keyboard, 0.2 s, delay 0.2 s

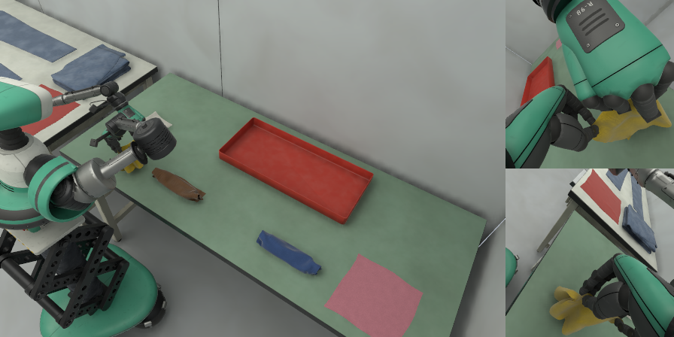R -517 1131 1070, 13 99 3, -75 8 66, 0, tips 11 38 124, 23 48 125, 6 52 126, -10 43 56, -22 42 51. L -455 1133 1139, 7 100 -4, -77 8 63, 0, tips 16 -40 123, 17 -54 124, 7 -45 63, -10 -43 56, -22 -42 51. Base. Camera 1274, 2 76 65, 100 -3 0

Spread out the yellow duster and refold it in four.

R> a5 f6 w5 k1 l1 L> a5 f6 w4 k1 l1
